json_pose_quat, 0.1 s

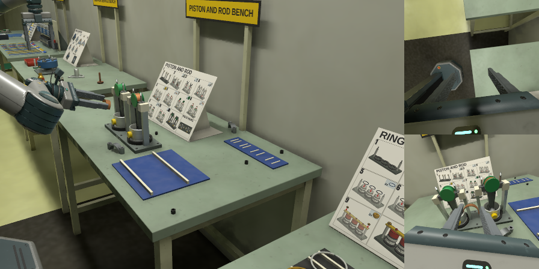R 601 -206 178, 94 0 -34, -12 -94 -33, 50. L 500 379 329, 0 0 -100, 100 3 0, 100. Base. Camera 173 -1567 604, 52 77 -38, 83 -55 1
{"right": {"position": [0.601, -0.206, 0.178], "rotation": [0.103, -0.805, 0.145, -0.566], "gripper": 0.050}, "left": {"position": [0.500, 0.379, 0.329], "rotation": [0.000, -0.697, -0.717, 0.001], "gripper": 0.100}, "base": [0.000, 0.000, 0.000]}

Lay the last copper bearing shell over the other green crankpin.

{"right": {"position": [0.616, -0.150, 0.222], "rotation": [0.028, -0.733, 0.033, -0.679], "gripper": 0.040}, "left": {"position": [0.501, 0.379, 0.329]}}
